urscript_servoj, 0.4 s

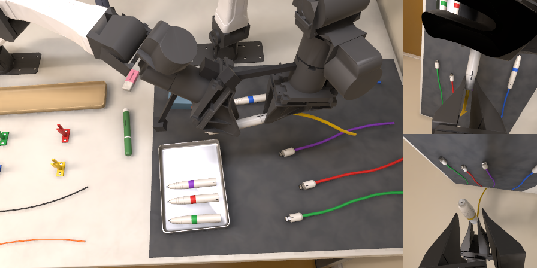R joints 62 49 45 25 77 -30, 362 292 167, 21 85 -47, -94 5 -34, 42. L joints -23 4 88 82 81 69, 357 354 186, 16 -10 -98, -99 -3 -16, 15. Camera 672 244 758, -44 -2 -90, 3 100 -4
servoj([1.0750, 0.8601, 0.7819, 0.4372, 1.3500, -0.5163]) # right
rq_move(111) # right
servoj([-0.4027, 0.0668, 1.5290, 1.4333, 1.4177, 1.1983]) # left
rq_move(205) # left

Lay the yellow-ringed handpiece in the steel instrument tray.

servoj([1.0757, 0.8601, 0.7818, 0.4391, 1.3498, -0.5164]) # right
rq_move(233) # right
servoj([-0.4027, 0.0668, 1.5290, 1.4314, 1.4181, 1.1989]) # left
rq_move(239) # left
